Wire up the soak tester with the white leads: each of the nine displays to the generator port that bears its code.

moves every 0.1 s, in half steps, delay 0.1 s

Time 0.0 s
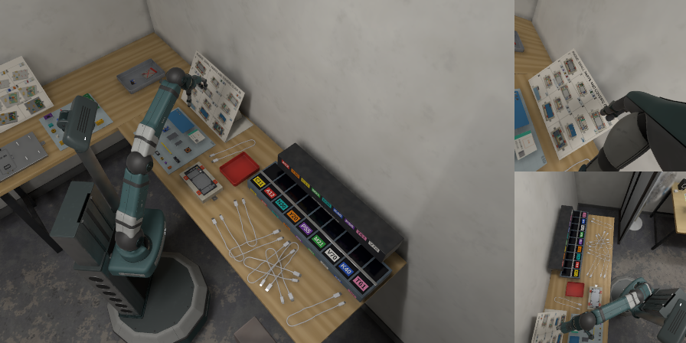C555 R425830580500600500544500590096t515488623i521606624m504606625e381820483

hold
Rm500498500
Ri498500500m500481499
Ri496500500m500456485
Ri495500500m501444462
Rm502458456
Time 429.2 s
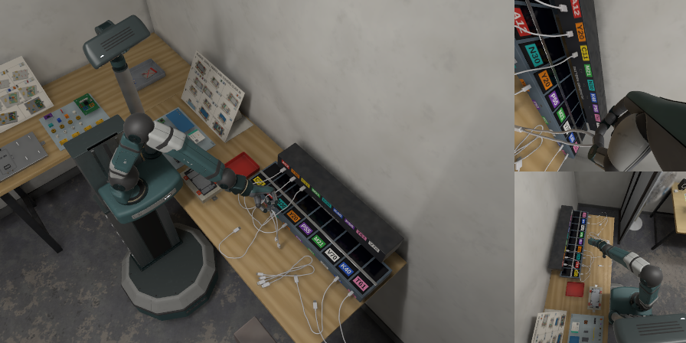C555 R507856448539572442583500555000t518539607i519551608m507545563e399756470

hold
hold
hold
hold
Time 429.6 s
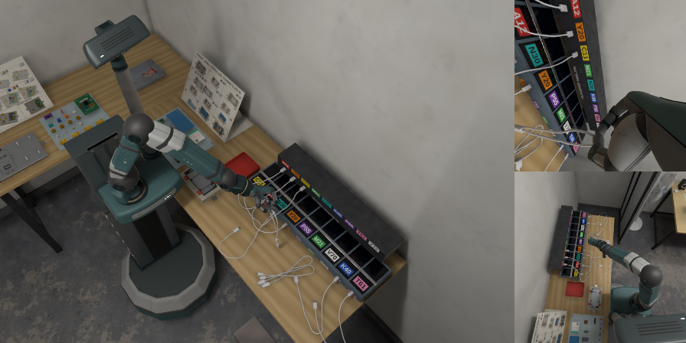C555 R507856448539572442583500555000t518539607i519551608m507545563e399756470

hold
hold
hold
R495500504
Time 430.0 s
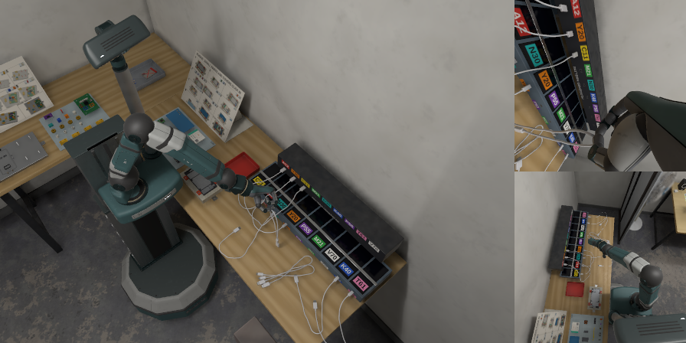C555 R507856448539572442583500555000t518539607i519551608m507545563e399756470

R492500509500498500500
R486500517500496500500
R482500520
R482504512
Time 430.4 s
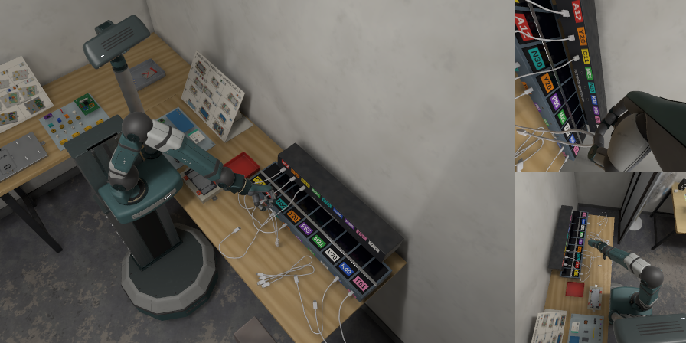C555 R504856450539572443582500557000t518539607i519551608m507545563e398756471

R482510500
R485520481500504500500
R485528466500508500500
R482534456500510500500
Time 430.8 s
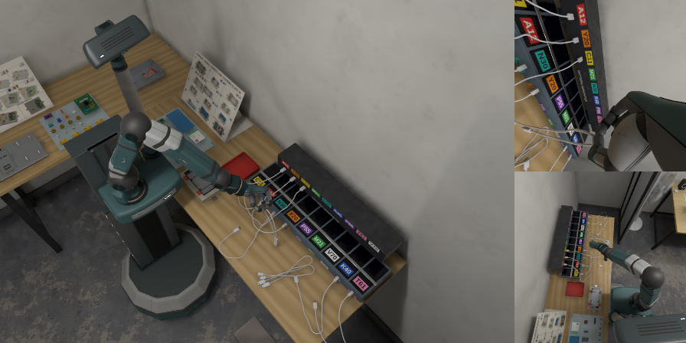C555 R501859449539572442583500556000t518539607i519551608m507545563e397755471

R478538454500510500500
R471544452500510500500
R468550451500512500500
R463556448500512500500
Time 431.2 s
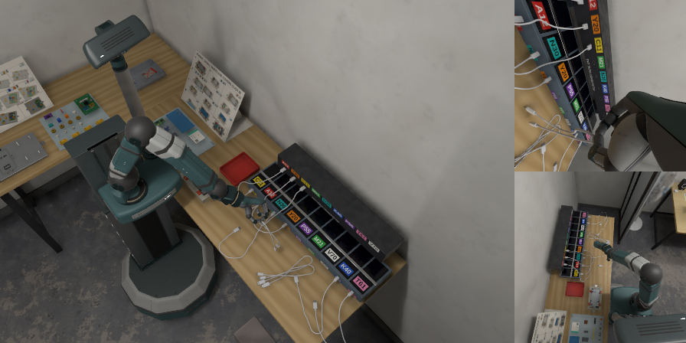C555 R496867440534572440587500549000t518539607i519551608m507545563e400757467

R455560449500512500500
R448564449498514501500
R445566449500514500500
R444570450500514500500
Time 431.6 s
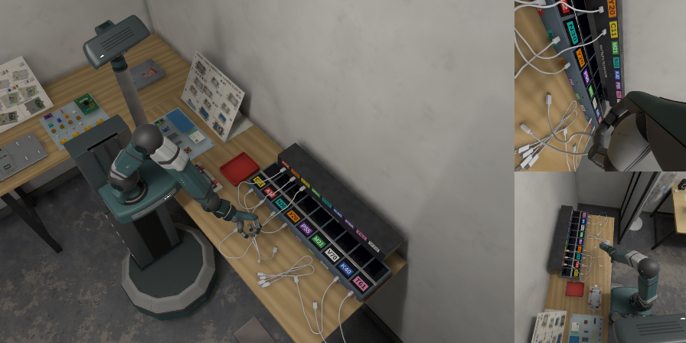C555 R487880430529572437591500541000t518539607i519551608m507545563e406761462

R445572452498514501500
R445572455498514501500
R445572457499514498500
R447574461499514498500
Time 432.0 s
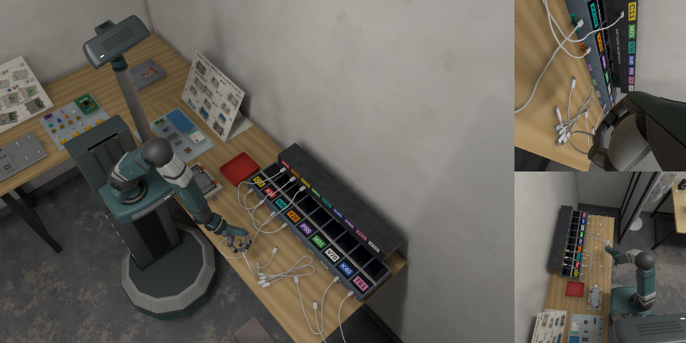C555 R475894420522572434595500532000t518539607i519551608m507545563e413768454

R453572461500512500500
R455570464498512501500
R459566469498510501500
R466560474500510500500
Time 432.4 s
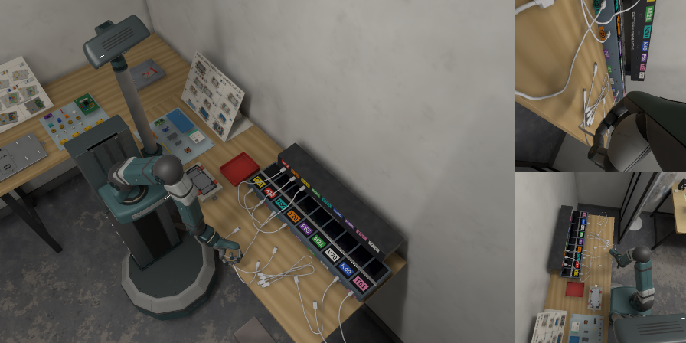C555 R465909413517572432597500524000t518539607i519551608m507545563e421779444

R471554477500508500500
R474550480500508500500
R476548483500506500500
R480540485500506500500
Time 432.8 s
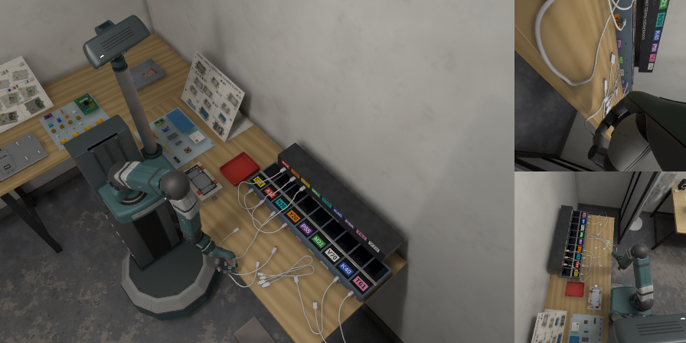C555 R459921409513572432598500518000t518539607i519551608m507545563e425790437

R484530490
R491516495
hold
R500500500500500500500
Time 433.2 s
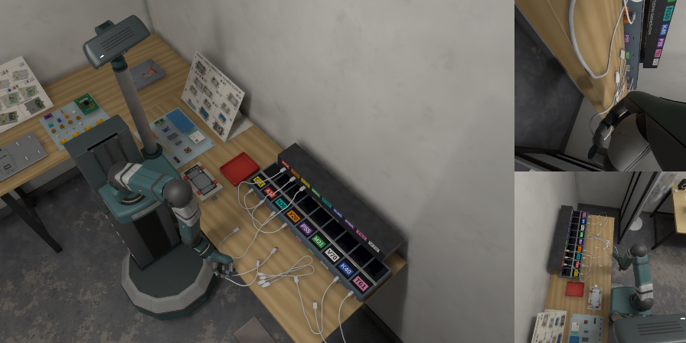C555 R457926407511572431599500516000t518539607i519551608m507545563e427797433

hold
hold
hold
hold
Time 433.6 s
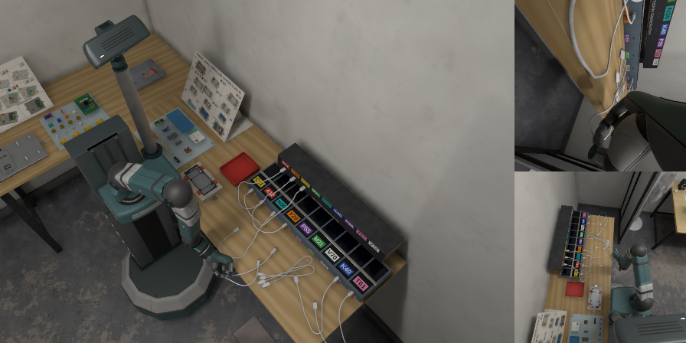C555 R457926407511572431599500516000t518539607i519551608m507545563e427797433

hold
hold
hold
hold
